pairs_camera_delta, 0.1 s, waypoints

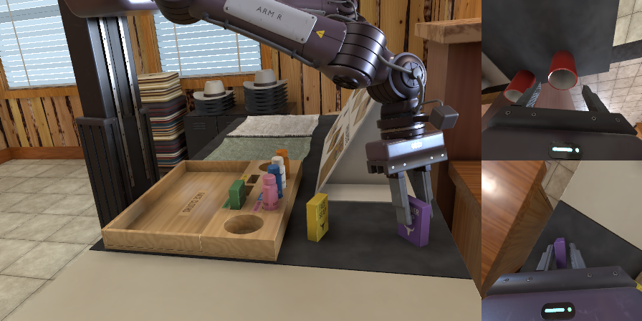R 269 82 589, 18 98 8, -93 20 -30, 30. L 447 -235 1258, 37 92 11, 58 -32 75, 84. Base. Camera 341, -9 -94 -33

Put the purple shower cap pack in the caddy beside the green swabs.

R: position x=+2 y=-1 z=+0 rotation rx=-0.2 ry=+0.0 rz=+0.2 grip=-3 | L: position x=+0 y=+1 z=+1 | base forward=+0 left=+0 turn_left=+0.0
